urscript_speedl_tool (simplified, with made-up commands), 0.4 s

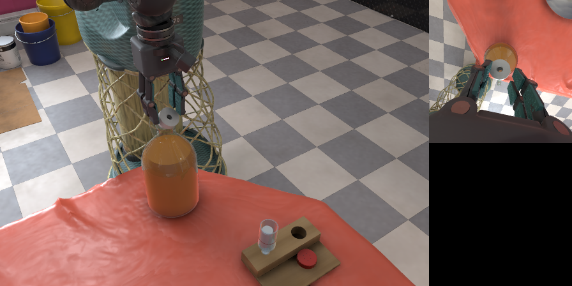R -101 446 627, 0 100 1, -85 0 -53, 44. Base. Camera 723, 0 65 76, 100 0 0

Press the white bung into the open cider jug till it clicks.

speedl(in_tool([0.000, 0.001, 0.009, 0.00, 0.00, 0.00]), a=5)
rq_move(210)
set_base([0.000, 0.000, 0.000])
